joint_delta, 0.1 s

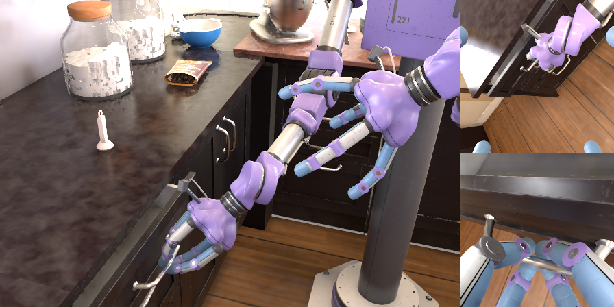R joints 37 -8 45 -35 -55 -123, 850 -290 794, 65 -45 -62, -66 8 -75, 9, tips 0 -16 181, 10 -1 180, 1 12 180, -14 2 181. L joints 51 -8 75 89 -130 78, 731 -6 1137, 16 -73 -67, -98 -16 -7, 195, tips 0 110 179, 110 0 179, 0 -110 179, -110 0 179. Camera 1448 279 1555, -71 -48 -51, -56 83 0

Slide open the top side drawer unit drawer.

R486485552621451463491t500507498i498501499m500497499r508497497
